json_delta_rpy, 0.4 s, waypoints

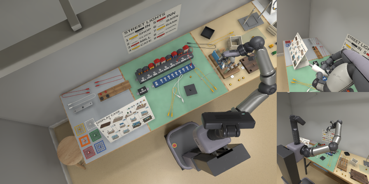R 358 -224 585, -39 48 -79, 78 63 0, 1, tips 16 29 90, 16 47 91, 6 38 53, -9 37 47. Base. Camera 129 319 1687, 28 -4 -96, -45 -89 -9

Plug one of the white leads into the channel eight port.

{"arm": {"grip": 0.00, "thumb": {"thumb_x": 0.6, "thumb_y": 9.0, "thumb_z": -4.5}, "index": {"index_x": 2.0, "index_y": -8.1, "index_z": -5.0}, "middle": {"middle_x": 0.0, "middle_y": 0.0, "middle_z": 0.1}, "ring": {"ring_x": 0.0, "ring_y": 0.0, "ring_z": 0.1}}, "base": {"forward": 0.0, "left": 0.1, "turn_left": 0.0}}
